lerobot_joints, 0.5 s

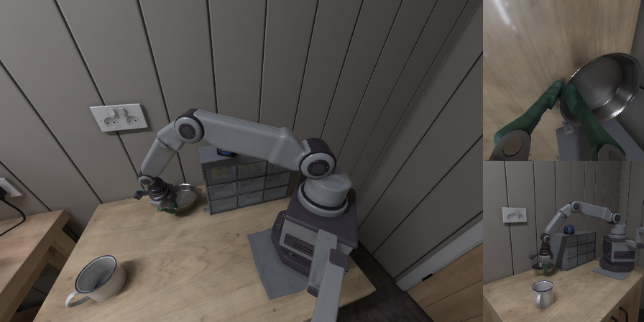R joints -21 72 68 -19 41 19, 496 143 35, 7 -20 -98, 28 -94 21, 3. Camera 43 383 565, 40 -72 -57, -87 -48 0
{"j1.pos": -21.2, "j2.pos": 72.3, "j3.pos": 68.2, "j4.pos": -18.5, "j5.pos": 41.5, "j6.pos": 18.9, "grip.pos": 3}

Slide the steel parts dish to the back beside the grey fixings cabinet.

{"j1.pos": -20.5, "j2.pos": 72.6, "j3.pos": 67.1, "j4.pos": -18.3, "j5.pos": 42.0, "j6.pos": 17.8, "grip.pos": 0}
